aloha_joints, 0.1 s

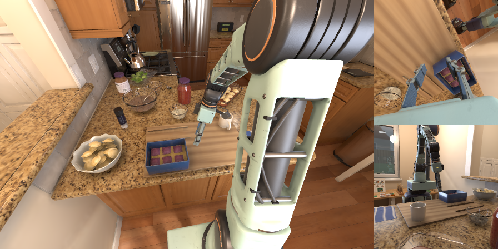R joints 12 17 5 114 13 54 94, 443 -3 1048, -3 21 -98, -94 33 10, 63. Torso joints 411. Base. Camera 2 122 1552, 72 -12 -68, -16 -99 0
[0.213, 0.290, 0.079, 1.982, 0.222, 0.940, 1.649, 0.46, 0.411, 0.000, 0.000, 0.000]

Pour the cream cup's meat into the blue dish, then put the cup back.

[0.321, 0.286, 0.059, 2.018, 0.352, 0.865, 1.533, 0.70, 0.411, 0.000, 0.000, 0.000]
